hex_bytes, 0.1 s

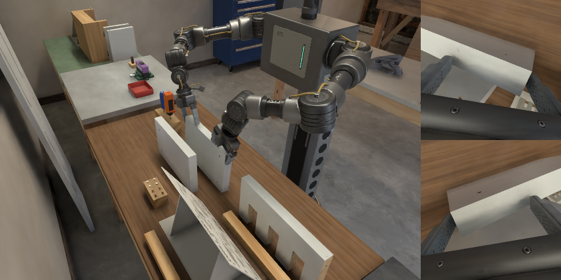R -93 741 1166, 22 91 -36, 46 -42 -78, 110. L 35 743 951, -21 91 36, 47 42 -77, 110. Base. Camera 937, -1 59 81, 100 1 0

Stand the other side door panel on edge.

7DF7FE8028008008000007E07FF802800800800000800800800
